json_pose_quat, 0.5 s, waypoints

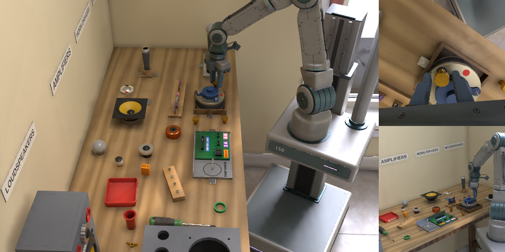R 87 -397 85, 0 -1 -100, 41 91 -1, 33. Base. Camera 1470 295 1153, -66 -39 -64, -51 86 0
{"arm": {"position": [0.087, -0.397, 0.085], "rotation": [0.001, 0.208, 0.978, -0.006], "gripper": 0.033}, "base": [0.000, 0.000, 0.000]}

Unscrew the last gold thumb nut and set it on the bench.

{"arm": {"position": [0.086, -0.397, 0.085], "rotation": [-0.001, 0.680, 0.733, -0.004]}}
